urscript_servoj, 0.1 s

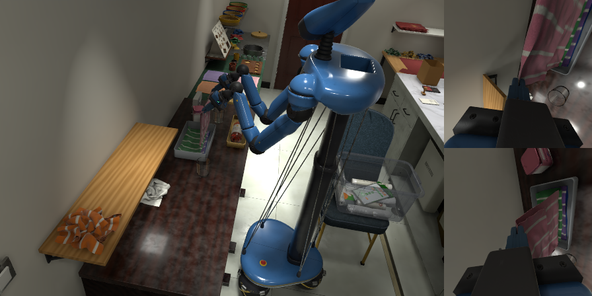R joints 8 23 126 11 -103 83, 610 -249 346, 72 8 -68, -68 -7 -73, 2. L joints -33 27 119 -28 -105 -68, 582 8 346, 72 8 -69, -68 -7 -73, 2. Torso joints 789. Base. Camera 88 1585 1247, 19 -80 -57, -96 -28 7
servoj([0.1394, 0.4067, 2.1998, 0.1865, -1.8007, 1.4442]) # right
rq_move(249) # right
servoj([-0.5824, 0.4753, 2.0696, -0.4968, -1.8274, -1.1915]) # left
rq_move(248) # left
set_torso([0.789])
set_base([0.000, 0.000, 0.0000])

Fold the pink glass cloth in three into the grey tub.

servoj([0.1369, 0.3846, 2.1774, 0.1839, -1.7753, 1.4337]) # right
servoj([-0.5848, 0.4479, 2.0564, -0.4996, -1.8097, -1.1654]) # left
set_base([0.000, 0.000, -0.0004])
